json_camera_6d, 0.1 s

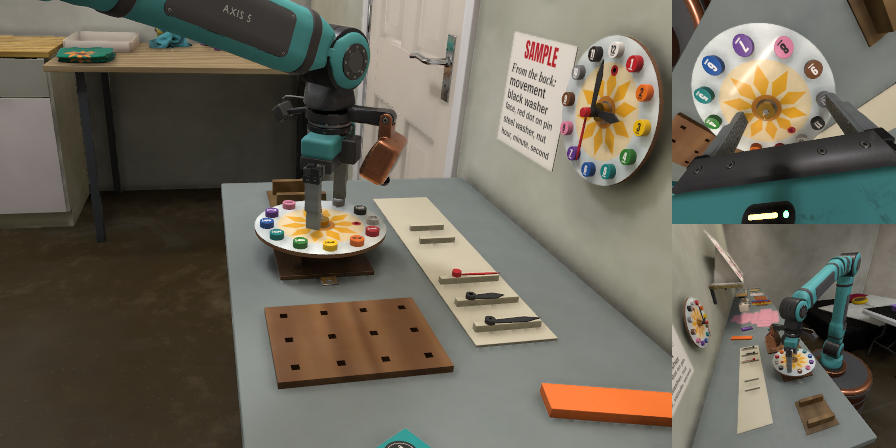R -13 -29 904, -4 90 44, 32 -41 85, 110. Base. Camera 414, 5 -91 -41
{"arm": {"position": [-0.013, -0.029, 0.904], "rotation": [-0.945, -0.172, 0.277, 0.324, -0.405, 0.855], "gripper": 0.110}, "base": [0.000, 0.000, 0.000]}

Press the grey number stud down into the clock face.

{"arm": {"position": [-0.014, -0.014, 0.911], "rotation": [-0.945, -0.172, 0.277, 0.324, -0.405, 0.855], "gripper": 0.110}, "base": [0.000, 0.000, 0.000]}
